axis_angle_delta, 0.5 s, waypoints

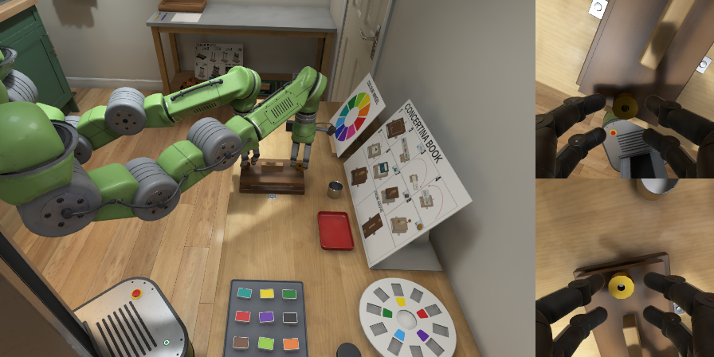R 702 -197 893, 0 0 -100, -79 -62 0, 36, tips 18 -26 146, 18 26 147, -18 26 146, -18 -26 147. L 575 -77 891, 0 0 -100, -30 -96 -1, 35, tips 18 26 146, 18 -26 146, -18 -26 146, -18 26 146. Base. Camera 92 -711 1539, 50 54 -68, 75 -66 3

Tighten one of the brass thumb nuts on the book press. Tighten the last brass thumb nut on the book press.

right position: -0.1 0.1 -0.7; gripper: 3.1; thumb: 0.0 0.3 0.0; index: 0.0 -0.4 0.0; middle: 0.0 -0.3 0.0; ring: 0.0 0.3 0.0
left position: 0.0 0.0 -0.7; gripper: 3.2; thumb: 0.0 -0.3 0.0; index: 0.0 0.3 0.0; middle: 0.0 0.3 0.0; ring: 0.0 -0.3 0.0
base: 0.0 0.0 0.0
